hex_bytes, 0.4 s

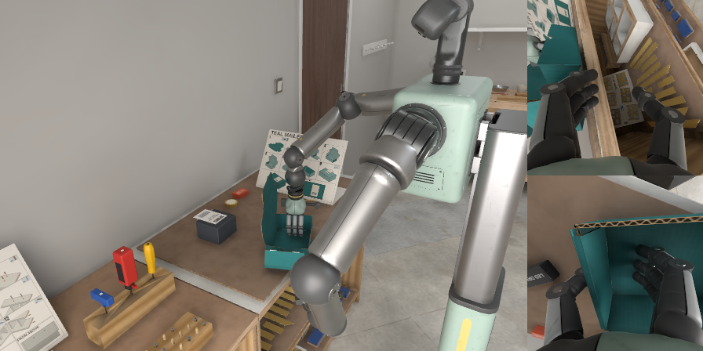R 105 801 1300, 3 99 10, -18 10 -98, 52, tips 0 -35 145, 23 37 147, 0 35 147, -23 34 146. L 115 861 1013, -8 37 92, 4 93 -37, 50, tips 0 35 145, 23 -33 147, 0 -33 147, -23 -33 146. Base. Camera 1654, -1 40 92, 100 3 0

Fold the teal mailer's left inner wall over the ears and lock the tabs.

8008008008008008008E38008008008007F28018008008008008008007F168978C70A839825988800800800800800800800800800800800800800800800
